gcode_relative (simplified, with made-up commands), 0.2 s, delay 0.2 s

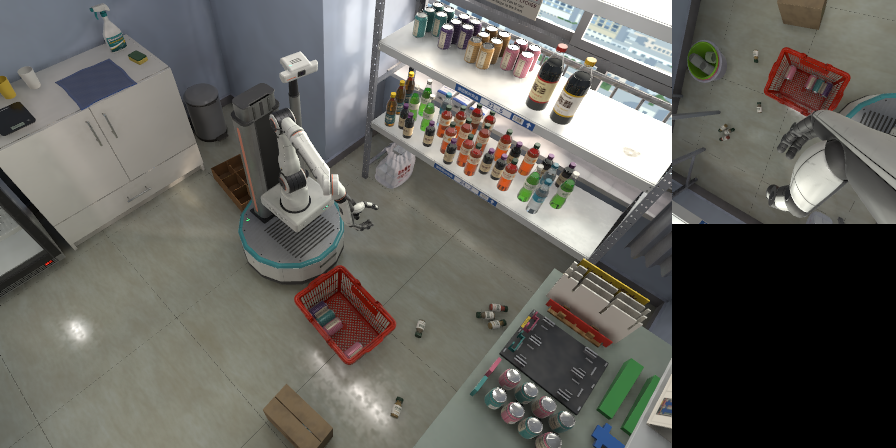R 546 49 777, 38 82 -43, 6 -49 -87, 60, tips 21 26 176, 34 107 178, 9 107 178, -14 57 94, -30 55 85. Base. Camera 1245 -922 2333, -41 43 -81, 72 70 1

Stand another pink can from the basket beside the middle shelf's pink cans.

G91 G1 X0.4 Y0.4 Z-0.3 A0.0 B0.0 C0.0 S60.3
M100 (base) 0.3 0.4 0.0
